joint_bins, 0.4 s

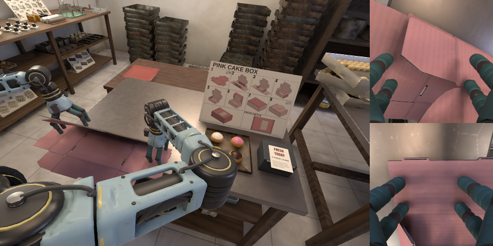R joints 73 53 -87 99 -102 81 46, 476 -236 867, 0 0 -100, -100 -1 0, 60, tips 19 -38 131, 19 38 131, -19 38 131, -19 -38 131. L joints 58 45 -63 99 -100 84 -15, 480 146 904, 0 -29 -96, 47 -85 26, 90, tips 19 53 131, 19 -53 131, -19 -53 131, -19 52 131. Torso joints 705. Base. Camera 44 -417 1447, 74 15 -66, 26 -96 8

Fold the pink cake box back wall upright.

128 128 128 128 128 128 128 132 128 128 129 128 128 128 128 128 128 128 128 128 134 119 114 127 111 139 118 205 128 128 128 128 128 128 128 128 128 128 129 129 128 128 128 128
